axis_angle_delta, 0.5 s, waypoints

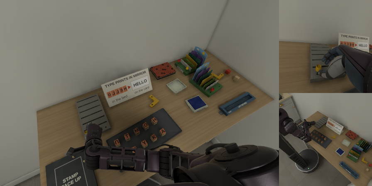R 435 116 78, 40 40 -83, 87 -44 21, 23, tips 12 21 104, 20 57 105, 6 57 105, -8 34 55, -18 32 50. Base. Camera 120 -28 702, 57 -22 -79, -36 -93 0

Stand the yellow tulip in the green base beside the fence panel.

position: 1.1 1.1 -2.2; rotation: -0.68 0.24 0.70 0.3; gripper: 2.2; thumb: 0.0 0.2 0.0; index: 0.0 -0.1 0.0; middle: 0.0 0.1 0.0; ring: 0.0 0.0 0.0; little: 0.0 0.0 0.0
base: 0.0 0.0 0.0
